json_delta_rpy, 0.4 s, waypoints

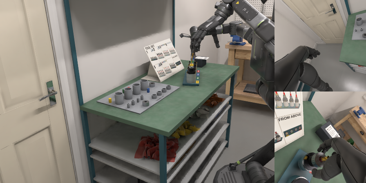R 372 -636 154, 1 10 -100, -16 -98 -10, 51, tips 15 14 124, 24 80 126, 6 80 125, -10 40 66, -21 39 59. L 406 290 422, 0 0 -100, -97 -25 0, 96, tips 15 12 123, 21 -106 124, 4 -106 125, -13 -107 122, -28 -104 102. Base. Camera 572 1453 668, 12 -92 -37, -99 -11 -5

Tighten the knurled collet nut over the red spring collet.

{"right": {"position": {"x": -1.0, "y": -0.1, "z": 0.3}, "rotation": {"roll": 0.2, "pitch": -0.2, "yaw": 51.6}, "grip": 0.54, "thumb": {"thumb_x": -0.8, "thumb_y": 0.5, "thumb_z": 0.0}, "index": {"index_x": 0.0, "index_y": 0.5, "index_z": 0.0}, "middle": {"middle_x": 0.0, "middle_y": -0.6, "middle_z": -0.1}, "ring": {"ring_x": -0.1, "ring_y": 0.0, "ring_z": -0.8}, "little": {"little_x": 0.3, "little_y": -0.2, "little_z": 0.1}}, "left": {"position": {"x": -0.3, "y": 0.0, "z": 0.3}}, "base": {"forward": 0.0, "left": 0.1, "turn_left": 0.0}}
